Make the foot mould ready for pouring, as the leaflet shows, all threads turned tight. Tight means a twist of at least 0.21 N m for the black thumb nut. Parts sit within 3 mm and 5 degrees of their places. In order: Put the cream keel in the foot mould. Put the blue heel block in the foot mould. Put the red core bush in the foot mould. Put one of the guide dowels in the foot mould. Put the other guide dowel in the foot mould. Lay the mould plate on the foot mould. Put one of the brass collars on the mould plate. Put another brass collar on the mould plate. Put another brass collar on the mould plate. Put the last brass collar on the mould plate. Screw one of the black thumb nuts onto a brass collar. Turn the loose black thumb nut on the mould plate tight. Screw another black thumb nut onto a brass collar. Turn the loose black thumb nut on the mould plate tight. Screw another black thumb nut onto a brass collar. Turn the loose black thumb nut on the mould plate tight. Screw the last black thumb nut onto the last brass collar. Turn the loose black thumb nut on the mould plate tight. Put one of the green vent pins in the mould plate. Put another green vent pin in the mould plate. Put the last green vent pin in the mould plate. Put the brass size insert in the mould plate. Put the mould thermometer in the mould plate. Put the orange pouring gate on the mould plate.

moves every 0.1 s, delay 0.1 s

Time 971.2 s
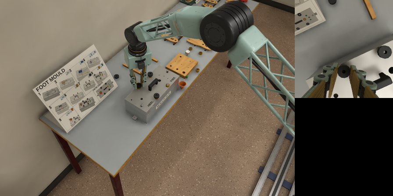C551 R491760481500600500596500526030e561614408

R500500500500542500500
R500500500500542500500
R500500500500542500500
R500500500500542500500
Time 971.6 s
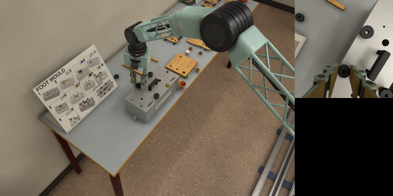C551 R491760481500600500595500467030e561614408

R500500500500542500500
R500500500500543500500
R500500500500543500500
R500500500500542500500
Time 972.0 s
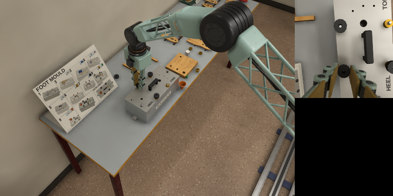C551 R491760481500600500559500419030e561614408

R500500500500542500500
R500500500500542500500
R500500500500542500500
R500500500500541500500
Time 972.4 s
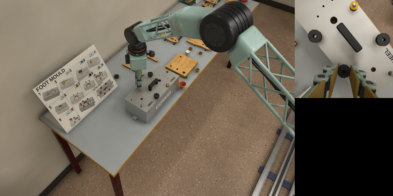C551 R491760481500600500503500400030e561614408

R500500500500539500500
R500500500500533500500
R500500500500525500500
R500500500500516500510
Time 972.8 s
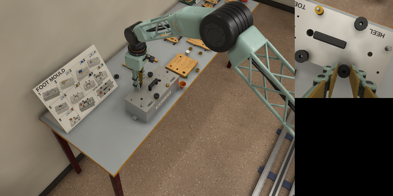C551 R491760481500600500453500412030e561614408

R500500500500508500509
hold
R500499500
hold
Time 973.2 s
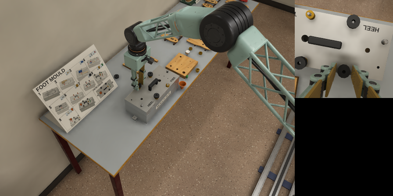C551 R491760481500600500444500417040e561614408

hold
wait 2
R500500500500483500500
R500500500500466500500
R500500500500457500500
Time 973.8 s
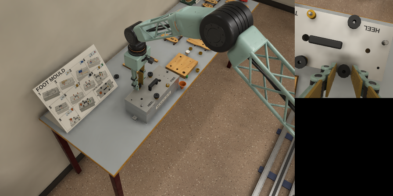C551 R491760481500600500450500413039e561614408

R500500500500457500500
R500500500500457500500
R500500500500457500500
R500500500500457500500
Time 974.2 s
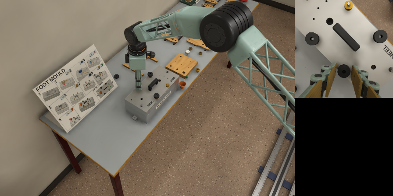C551 R491760481500600500509500400039e561614408

R500500500500457500500
R500500500500457500500
R500500500500457500500
R500500500500458500500
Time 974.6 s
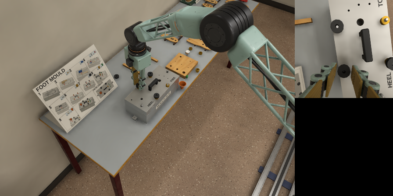C551 R491760481500600500565500424039e561614408

R500500500500458500500
R500500500500457500500
R500500500500457500500
R500500500500457500500
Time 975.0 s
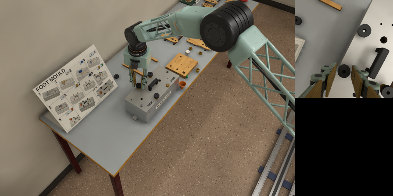C551 R491760481500600500597500476039e561614408

R500500500500458500500
R500500500500457500500
R500500500500457499500
R500500500500457499500
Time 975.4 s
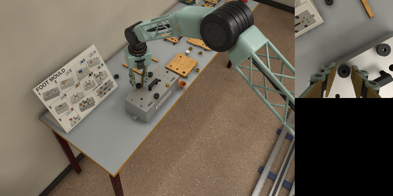C551 R491760481500600500593500536039e561614408

R500501500500458500500
R500500500500458500500
R500500500500457500500
R500500500500457500500
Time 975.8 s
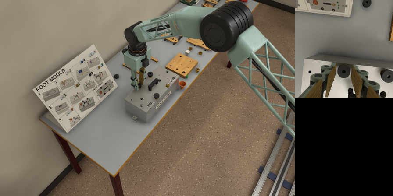C551 R492760481500600500556500583039e561614408

R501500500500457500500
R500500500500457500500
R500500500500457500500
R500500500500458500500
